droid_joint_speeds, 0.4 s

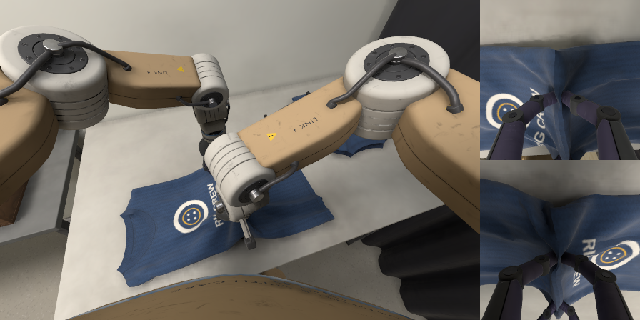R joints 92 -16 -110 103 -73 -17 101, 286 14 93, 23 7 -97, -30 95 0, 0, tips 0 -9 144, 0 7 143. L joints 94 -8 -118 61 -65 20 -91, 421 57 91, -7 -4 -100, 30 -95 2, 1, tips 0 9 144, 0 -9 144. Torso joints 550. Base. Head 0 54. Camera 92 1 609, 58 0 -81, 0 -100 0

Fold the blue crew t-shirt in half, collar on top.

[0.30, 0.00, 0.07, 0.16, 0.05, 0.23, 0.15, 1.00, 0.000, 0.000, 0.000, 0.000, 0.000, 0.000, 0.16, 0.09, 0.12, 0.17, -0.09, 0.04, 0.05, 1.00, 0.000, 0.000, 0.000, 0.000, 0.000, 0.000, -0.003, 0.000, 0.000, 0.000, 0.00, 0.00]
